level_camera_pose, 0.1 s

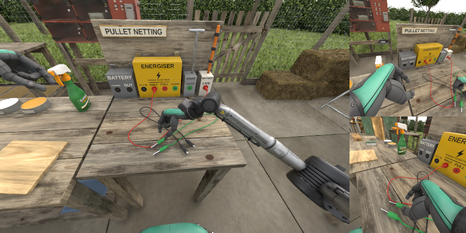R -38 373 286, -38 86 -34, -67 0 74, 11, tips 15 29 124, 15 65 125, 6 44 75, -10 40 66, -22 39 60. L -371 174 307, 65 76 3, 5 1 -100, 11, tips 15 -28 124, 15 -65 125, 6 -44 74, -10 -40 66, -21 -39 60. Base. Head -5 32. Camera 420, 1 70 71, 100 -2 0
R490593322462586466433500574011t500500500i500500500m500500500r500500500l500500500 L407543327565576503505501400011t500500500i500500500m500500500r500500500l500500500 B500500500 E500500

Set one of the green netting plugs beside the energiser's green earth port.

R493596323463586466433500574011t500500501i500500499r500500499 L407543327565576503505501400012t500501500i499500500l501500499
